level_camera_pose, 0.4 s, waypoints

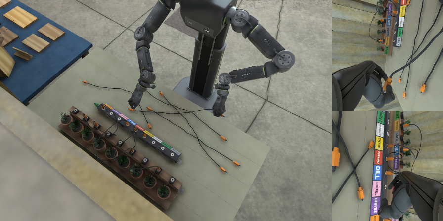R -210 1228 755, -64 77 2, -3 0 -100, 15, tips 15 20 91, 14 59 92, 6 37 62, -8 34 55, -18 32 50. L 304 1145 627, 39 75 -52, 76 6 65, 3, tips 13 -27 90, 15 -48 91, 6 -38 52, -8 -36 47, -18 -35 43. Base. Camera 1314, 0 87 50, 100 0 0
R447807439436577502497500400015t500500500i500500500m500500500r500500500l500500500 L576786407539575448576506565003t500500500i500500500m500500500r500500500l500500500 B500500500

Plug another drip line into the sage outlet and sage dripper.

R450815438436577504494500400016 L573788408539575448576506565000t500494497i501506497r500501500
